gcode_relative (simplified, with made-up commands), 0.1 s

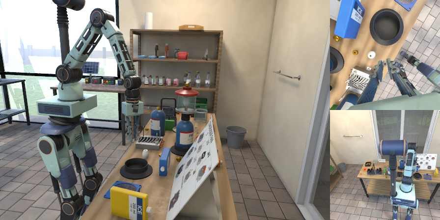R 439 -98 126, 1 -1 -100, -71 -71 0, 16. Base. Camera 833 -1148 573, -21 94 -26, 98 22 3

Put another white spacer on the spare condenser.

G91 G1 X-2.6 Y22.4 Z4.3 A-0.4 B-0.2 C0.8 S9.4
